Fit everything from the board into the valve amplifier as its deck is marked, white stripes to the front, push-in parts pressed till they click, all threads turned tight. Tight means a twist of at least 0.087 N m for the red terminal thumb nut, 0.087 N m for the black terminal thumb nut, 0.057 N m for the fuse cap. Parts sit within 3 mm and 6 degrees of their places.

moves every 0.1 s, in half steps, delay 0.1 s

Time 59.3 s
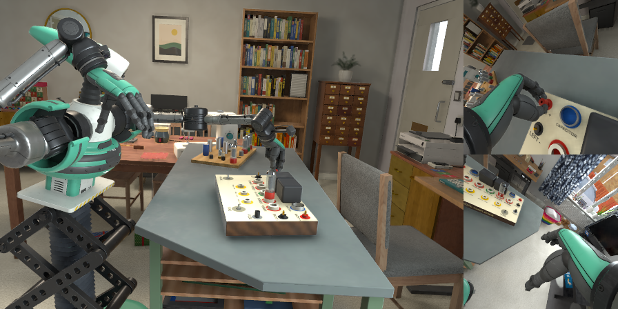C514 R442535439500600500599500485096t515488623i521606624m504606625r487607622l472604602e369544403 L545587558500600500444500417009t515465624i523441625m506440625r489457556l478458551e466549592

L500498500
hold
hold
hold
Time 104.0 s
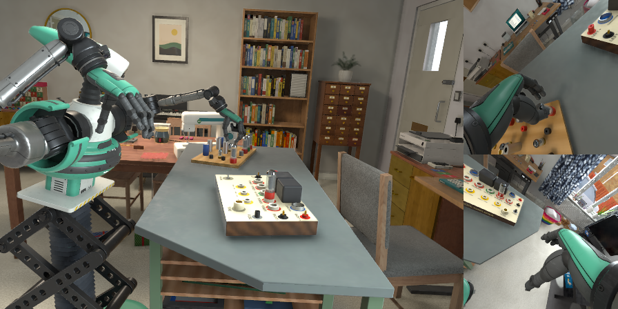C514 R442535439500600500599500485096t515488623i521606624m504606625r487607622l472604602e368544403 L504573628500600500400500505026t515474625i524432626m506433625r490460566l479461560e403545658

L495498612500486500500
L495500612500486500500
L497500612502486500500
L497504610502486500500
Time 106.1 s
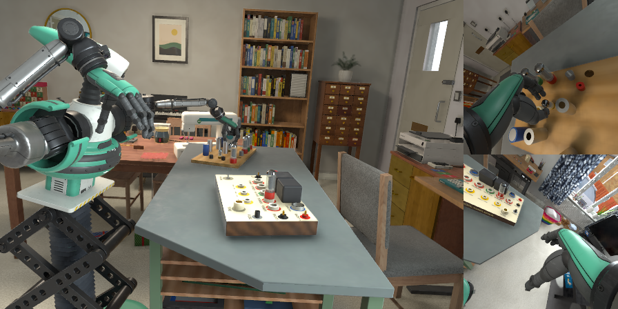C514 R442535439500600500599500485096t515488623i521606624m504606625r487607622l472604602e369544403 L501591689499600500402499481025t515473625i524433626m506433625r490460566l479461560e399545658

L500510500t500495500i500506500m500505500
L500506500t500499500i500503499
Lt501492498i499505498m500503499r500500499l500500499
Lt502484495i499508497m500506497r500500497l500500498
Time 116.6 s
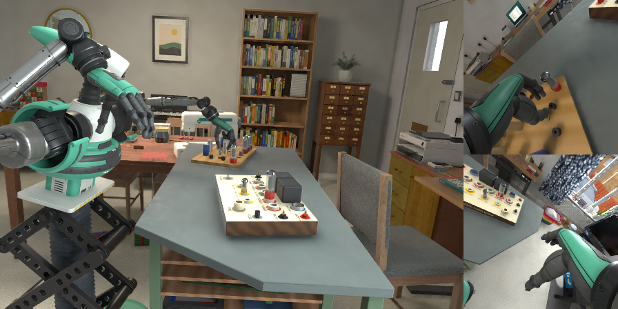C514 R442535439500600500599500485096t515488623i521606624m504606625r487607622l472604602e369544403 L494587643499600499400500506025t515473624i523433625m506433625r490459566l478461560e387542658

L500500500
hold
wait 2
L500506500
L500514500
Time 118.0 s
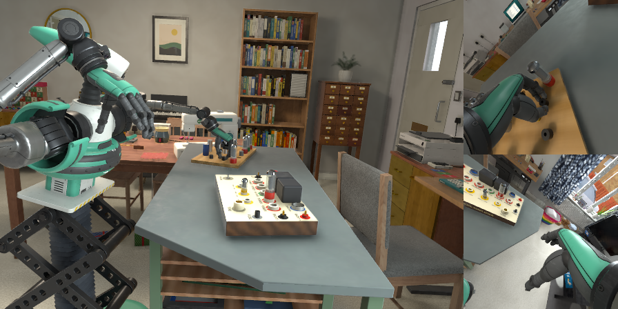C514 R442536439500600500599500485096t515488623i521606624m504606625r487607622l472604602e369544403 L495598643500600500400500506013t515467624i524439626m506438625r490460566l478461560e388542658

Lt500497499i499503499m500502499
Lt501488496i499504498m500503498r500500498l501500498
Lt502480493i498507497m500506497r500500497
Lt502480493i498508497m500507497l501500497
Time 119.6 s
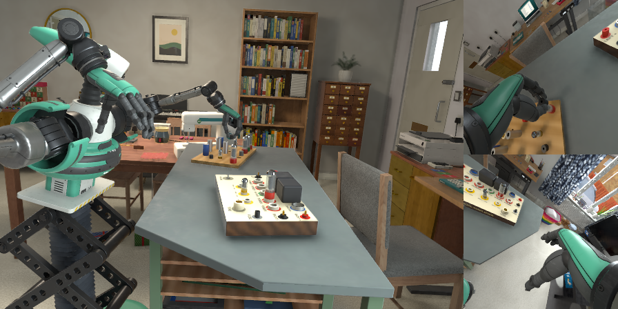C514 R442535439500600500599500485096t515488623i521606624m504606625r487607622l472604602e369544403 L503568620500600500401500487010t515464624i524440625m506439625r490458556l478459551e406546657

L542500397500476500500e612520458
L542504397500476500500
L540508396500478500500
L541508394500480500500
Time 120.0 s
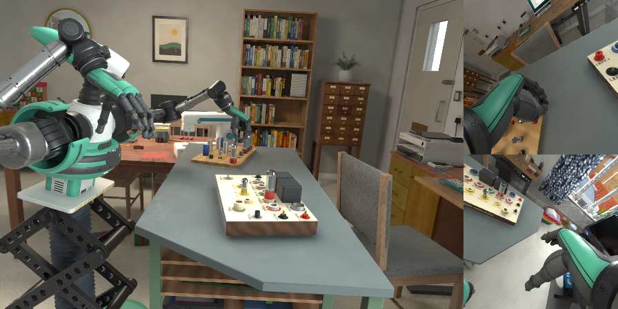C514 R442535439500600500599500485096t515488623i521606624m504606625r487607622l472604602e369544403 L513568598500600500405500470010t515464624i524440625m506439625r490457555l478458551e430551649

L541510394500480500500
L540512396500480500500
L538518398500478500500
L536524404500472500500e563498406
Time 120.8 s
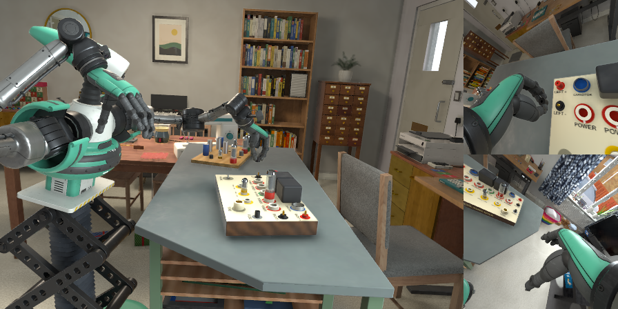C514 R442535439500600500599500485096t515488623i521606624m504606625r487607622l472604602e369544403 L528578559500600500422500437010t515464624i524440625m506439625r490457555l478458551e461553612

L503534488
L500518500
hold
hold
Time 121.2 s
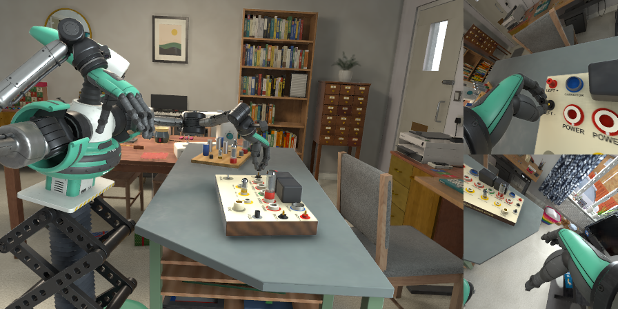C514 R442535439500600500599500485096t515488623i521606624m504606625r487607622l472604602e369544403 L529584556500600500425500434010t515464624i524440625m506439625r490457555l478458551e463556607

hold
L498502500
L498504498
L498506498
L498508500
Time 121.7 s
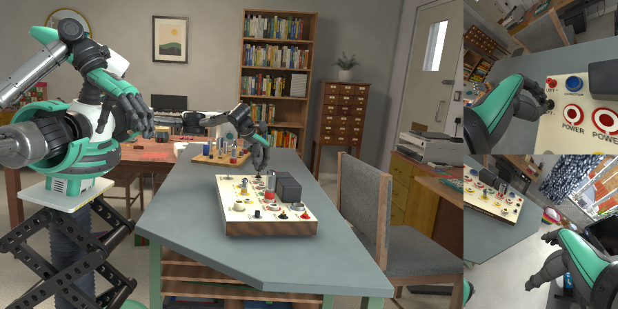C514 R442535439500600500599500485096t515488623i521606624m504606625r487607622l472604602e369544403 L529584556500600500425500434010t515464624i524440625m506439625r490457555l478458551e463556607

L500510500
L500510500
L500510500
L500510500
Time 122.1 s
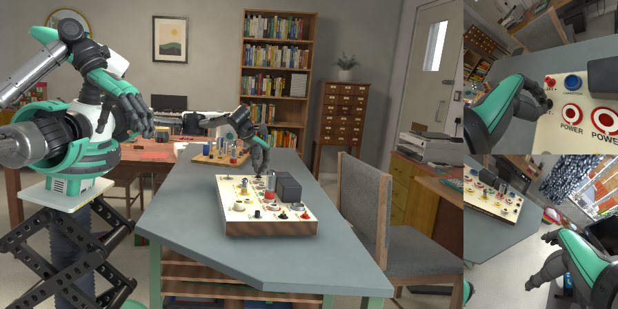C514 R442535439500600500599500485096t515488623i521606624m504606625r487607622l472604602e369544403 L529586556500600500425500434010t515464624i524440625m506439625r490457555l478458551e462558607

L498510500
hold
L500498500
hold
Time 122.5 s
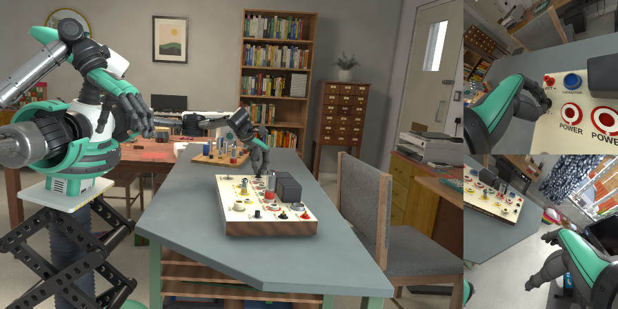C514 R442535439500600500599500485096t515488623i521606624m504606625r487607622l472604602e369544403 L529588556500600500425500434010t515464624i524440625m507439625r490457555l478458551e462558607

hold
hold
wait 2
L502500500500546500500
L503500503498594500500
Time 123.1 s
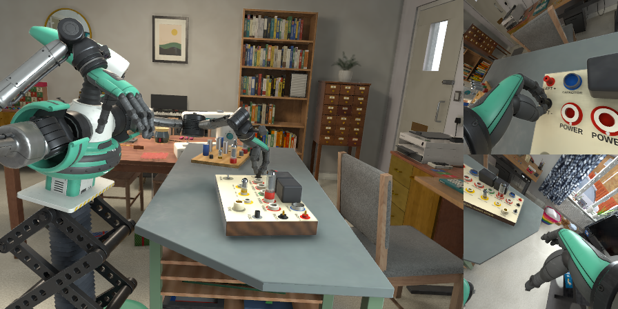C514 R442535439500600500599500485096t515488623i521606624m504606625r487607622l472604602e369544403 L529588556500600500423500437010t515464624i523441625m506439625r490457555l478458551e462558607

L503500505498614500500e460504587
L503500503498614498500
L504500501498614498500
L504500499498614500500
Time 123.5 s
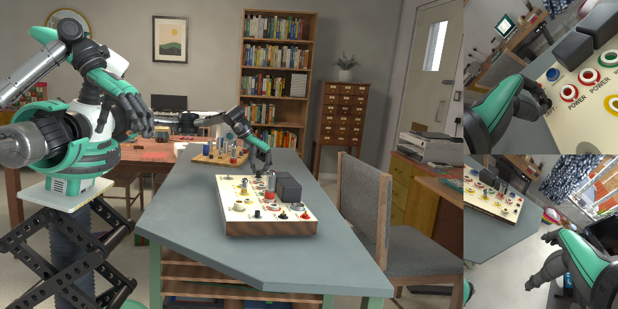C514 R441535439500600500599500485096t515488623i521606624m504606625r487607622l472604602e369544403 L529588556499600501401499513010t515465624i523441625m506440624r490457555l478458551e455559623

L504498499496612499500
L504498499497612497500
L504498499497612497500e520500468
L505498497496614499500
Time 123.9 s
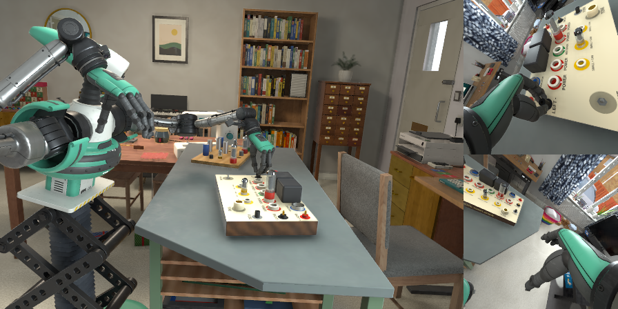C514 R442535439500600500599500485096t515488623i521606624m504606625r487607622l472604602e369544403 L529588556499600501442499581010t516466624i523441625m506440624r490457555l478458551e453561626

L505498497496614499500
L503498495497612497500t501485495i499507498m499505498
L501498494497582497500t500494498i500503499m500502499
L501498494498546500500t499500500i499500500m500499500
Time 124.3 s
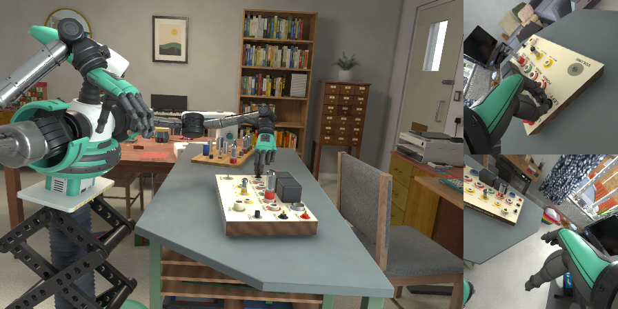C514 R442535439500600500599500485096t515488623i521606624m504606625r487607622l472604602e368544403 L530588556500600500517500599010t517466624i524441625m506441624r490457555l478458551e461558610

L501498496500522500500t499501500i499499500m501498500
Lt499501500i499498500m500497500
L500500498500496500500t499501499i500497499m500497500
L500500498500482500500t499501499m500497500
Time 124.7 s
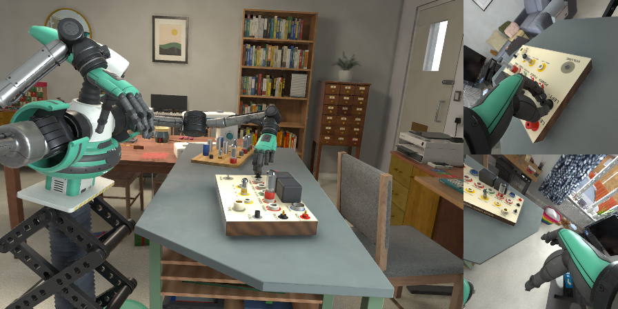C514 R442535439500600500599500485096t515488623i521606624m504606625r487607622l472604602e368544403 L530588556500600500531500595016t517469625i523439625m507439624r490457555l478458551e464555602

L500500500502448500500i500498500m500499500
L500498502502414500500e461526598
L497498503500394500500
L498500502500388500500
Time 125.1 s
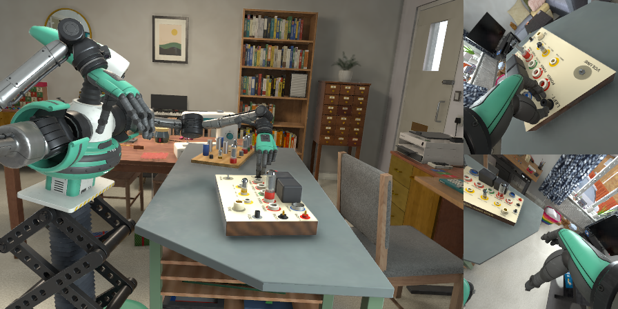C514 R442536439500600500599500485096t515488623i521606624m504606625r487607622l472604602e368544403 L530588556500600501485499599019t516471624i523436625m506437624r490457555l478458551e460559614

L498500500500388500500
L498500500500392502500t500500501i500499500r500501502l500501501
L498500500500390502500m500499501r501504503l501503503
L498500500500386500500t499501500r500502506l501502505
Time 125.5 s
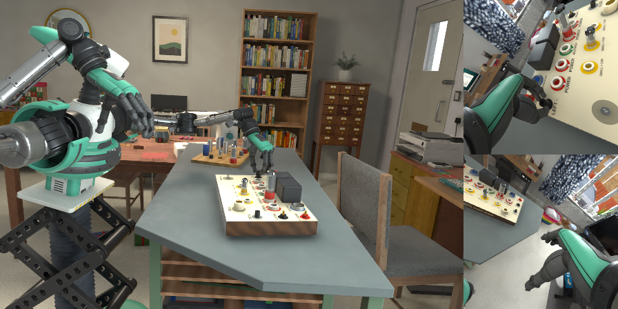C514 R442535439500600500599500485096t515488623i521606624m504606625r487607622l472604602e369544403 L530588556499600501418499558019t516471624i523436625m506437624r490458557l478459552e452560627

L498498498500382500500m500499501r500500504
L500498498502380500500r500500503l501500503
L500500498502380500500m500499500r500500502l500500502
L500500500502380500500r500500502
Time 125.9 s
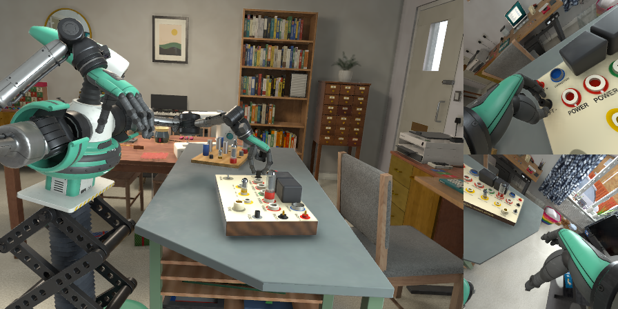C514 R442535439500600500599500485096t515488623i521606624m504606625r487607622l472604602e369544403 L530588556500600499403500475021t515471624i523435625m507436625r490459562l479461557e456559621

L498500500503384503500r500500502l500500502e540486398
L497502495503394505500r500500502e531448411
L497500495503402505500t500499500i501501500m500502500r500501503l501500502e523408417
L498498500503398503500t500496500i501504500m500505500e511392408
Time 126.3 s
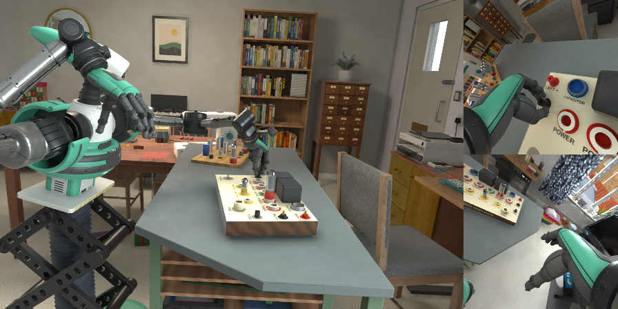C514 R442536439500600500599500485096t515488623i521606624m504606625r487607622l472604602e369544403 L530589555500600499451499413021t515471624i523435625m507435625r490459564l478461559e464555602

L497496503504392501500i500504500r500500501e501412389
L500492502502424498500t500496500i500505500m500505500e497450413
L500494500500468500500t500497500i500499500m500505500e497482460
Lt500497501m500501500
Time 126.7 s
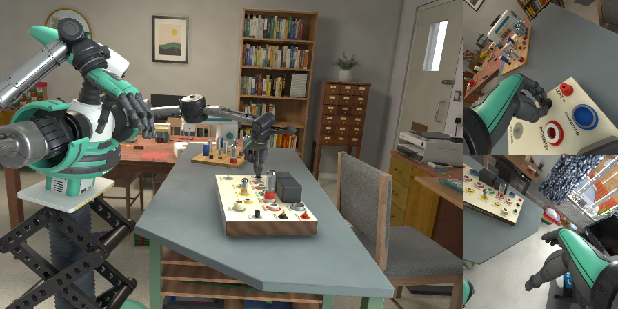C514 R442536439500600500599500485096t515488623i521606624m504606625r487607622l472604602e369544403 L529588556500600500511500401014t515467624i524438626m507439626r490460566l479461560e465538583

Lt500499500i499503499m500502499
L498500500500504500500t501491497i499507498m499505497r500500498l500500498
L500500500500536500500r500500497e496478536
L500500500500578500500t501490497i499506499m499506498r500500497l501500497
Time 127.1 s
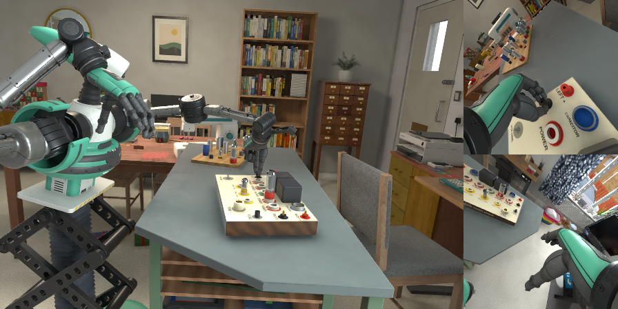C514 R442535439500600500599500485096t515488623i521606624m504606625r487607622l472604602e369544403 L529588556500600500508500400011t516466624i524439625m506440625r490460565l479461559e465537582

L499498504498604500500t500490496i499507498m500507497r500500497e484458599
L499498504498614500500t501487496i498508498m500507497r500500497l501499497
L500500502498616500500t501485495m500507497r500500497
L500498500498616500500t501482494i498508498m500507497r500500497l500500498
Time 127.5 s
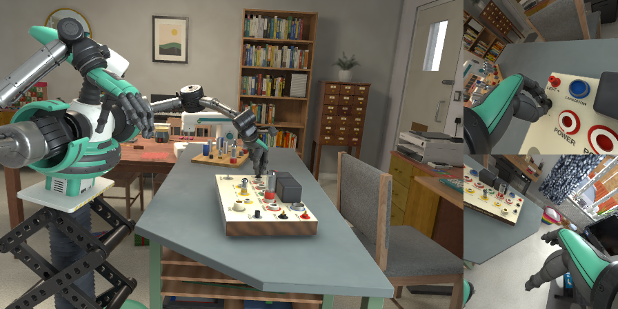C514 R442535439500600500599500485096t515488623i521606624m504606625r487607622l472604602e369544403 L529588556500600500436500423010t516466624i524441625m506442625r490460561l479460555e462530600

L502498500498618500500t501482493i499509497r500499497l500500498
L502498500498618500500m500508496l500500498e458520593
L502498500498612500500r500499498l500499498
L502498500496604499500
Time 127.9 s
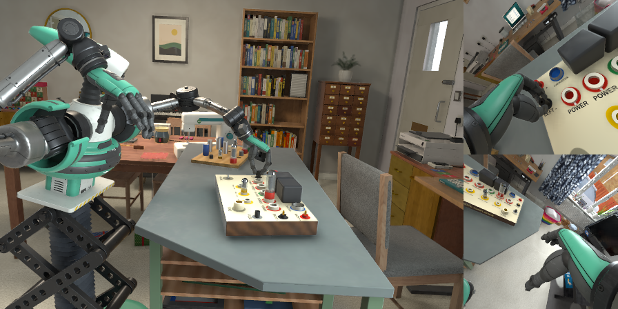C514 R442535439500600500599500485096t515488623i521606624m504606625r487607622l472604602e368544403 L529588556499600501400499499009t516466624i524441625m506442625r490459558l479460553e454532622

L502498498496598499500e482526535
L502496498498594500500i498508497r499499499l500499499
L502496498498592500500
L503496497498594498500e520546482
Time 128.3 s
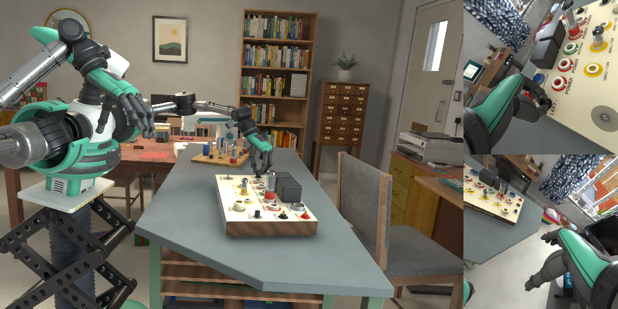C514 R442535439500600500599500485096t515488623i521606624m504606625r487607622l472604602e369544403 L529588556499600501424499565009t515466624i524442625m506442625r490458557l478459551e450538629

L503494497498598498500e534560460
L502496498498604500500t501481493m500506497r500499499
L502496498498608502500
L501496496498600502500t500488496i499505498m500504498r500499500
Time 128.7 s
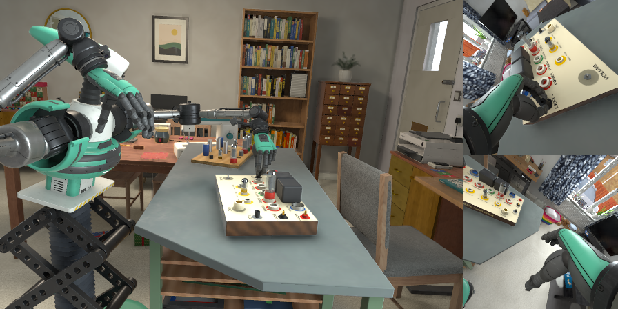C514 R442535439500600500599500485096t515488623i521606624m504606625r487607622l472604602e368544403 L530588557500600501486499599009t517466624i524441625m506442625r490458556l478459551e456548622

L499496496498570500500t499498499i499502499m500501499r500501500
L499496496498538500500t499501500i500501500m500499500
L498496498500516500500t499502500i500499500m500498500
Lt498502500i500499500m500498500
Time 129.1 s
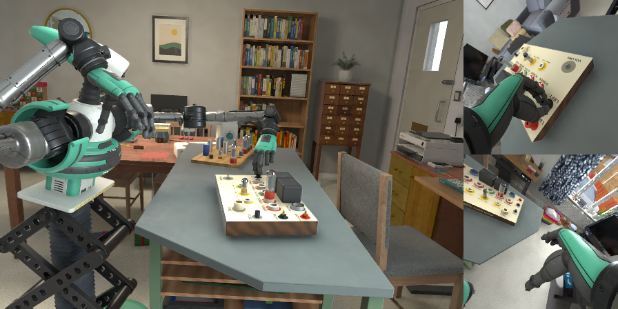C514 R442535439500600500599500485096t515488623i521606624m504606625r487607622l472604602e369544403 L530588556501600499530501595013t518469624i525440626m506442625r490458556l478459551e463549606

L498498498503492503500t499502500i500498500m500497500
L498500500503472503500t499502500i500497500m500497500
L500500502502436500500e471502582
L499500504500408500500
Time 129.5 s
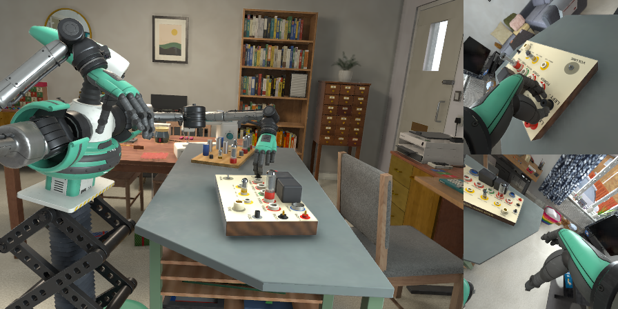C514 R442536439500600500599500485096t515488623i521606624m504606625r487607622l472604602e368544403 L530588556500600501516499599019t516472624i525437625m506438625r490458556l478459551e463549608

L497500503500396500500
L496498501500396500500t499499500i499499500m500498500r500501502l500501501e454480574
L498498500500400500500r500501506l501502505
L498500498500402502500t499500500l500501504
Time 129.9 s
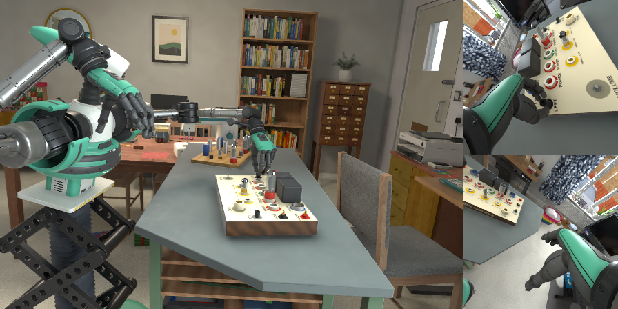C514 R442535439500600500599500485096t515488623i521606624m504606625r487607622l472604602e369544403 L530588556500600501445499583020t516471624i524436625m507437625r490459557l478459552e453547627

L498500498500402502500m500499500l500501503
L500500500500400500500r500500502l500500502
L500500502500398500500r500500502e518492473
L500500500502390500500r500500502l501500502
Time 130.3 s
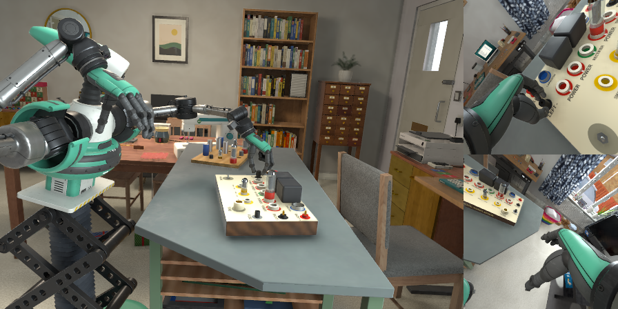C514 R442535439500600500599500485096t515488623i521606624m504606625r487607622l472604602e369544403 L530588556499600500404500526021t515471624i524436625m507436625r490460562l478461556e451542629

L500500500502384500500r500500502
L500500500504380501500r500500502l500500502e545480410
L498500500503380503500r500500502l500500502
L498498498503380503500e538492388
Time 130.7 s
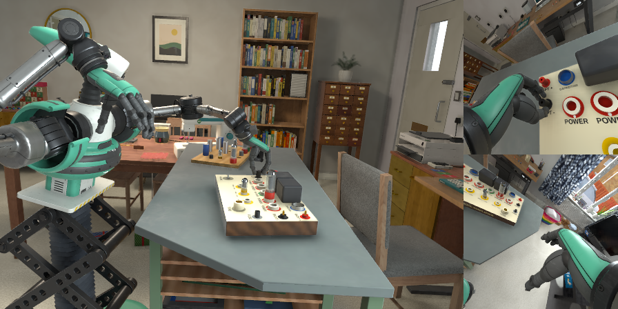C514 R442536439500600500599500485096t515488623i521606624m504606625r487607622l472604602e369544403 L530588556500600499416500445021t515471624i524436625m507435625r490460565l478461559e459540616

L497502497503380503500t500499501i500502500m500501501e530488380
L497502497503382503500t500496500i500505500m500504500e516472374
L496500499502388502500t500495500i500505500e508476377
L498494498502424500500t500494500i500505500m500505500
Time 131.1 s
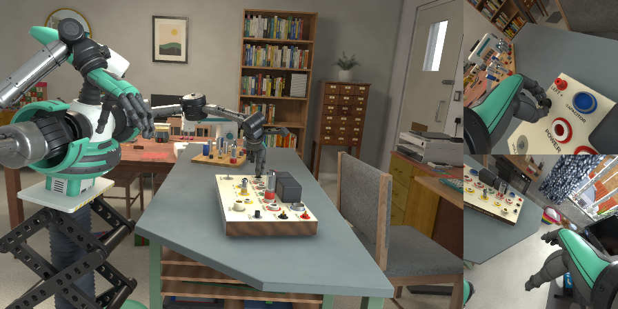C514 R442536439500600500599500485096t515488623i521606624m504606625r487607622l472604602e369544403 L529589556500600500488500401016t515469625i524439626m507438625r490460566l478461560e465537592

L498496498500470500500t500499500i500501500m500502501
Lt501494498i499505498m500503498r500500499l501500499
L498498502500500500500t501488495i498509496m499506496r500500497l501500497
L498498500500502500500t501487496
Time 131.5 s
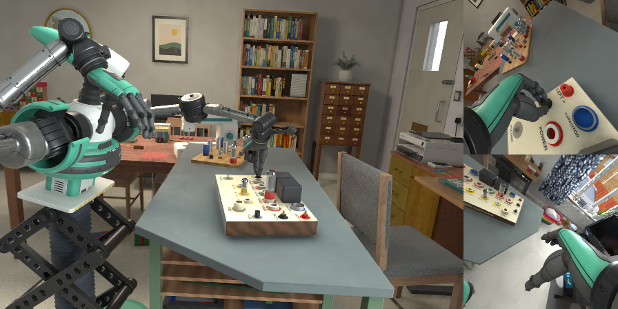C514 R442535439500600500599500485096t515488623i521606624m504606625r487607622l472604602e369544403 L529588556500600500511500401012t515467624i524440626m507440625r490460565l479461559e465536582

L500498498500538500500t501486495r500500497l500500497e492468533
L500496502500582500500t501484495i498510497m500506498r500500497l500500498e488446569
L499498504500606500500t502484494m500508497l500500498
L499498504498614500500r500500497l501499498
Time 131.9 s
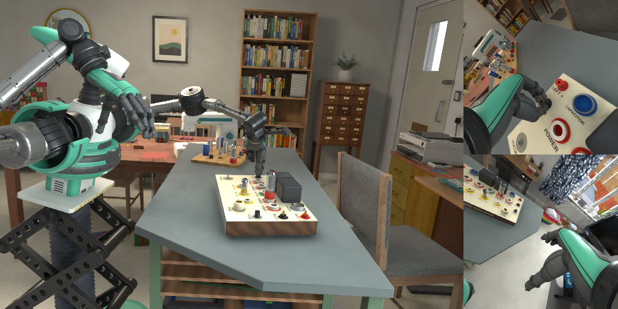C514 R442535439500600500599500485096t515488623i521606624m504606625r487607622l472604602e369544403 L530588556500600500473500404010t515466624i524440625m506441624r490460561l479461555e464531589

L500498502498618500500t502482494i498511496l501499498
L502498502498618500500r500499497l500499498
L502496502498618500500e460510602
L502496500498618500500t501482493r500499498l500499498
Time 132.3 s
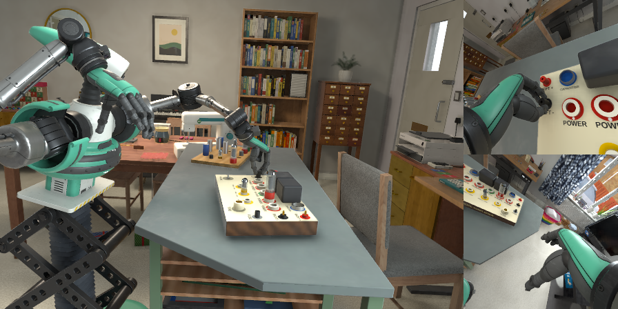C514 R442535439500600500599500485096t515488623i521606624m504606625r487607622l472604602e369544403 L529588556499600500409499458010t516466624i523441625m506442624r490459558l479459553e458528612

L502496500498612500500e465526574
L502496500496602499500
L502496500496596499500r499499499l500499499
L502496498497592497500e494530519
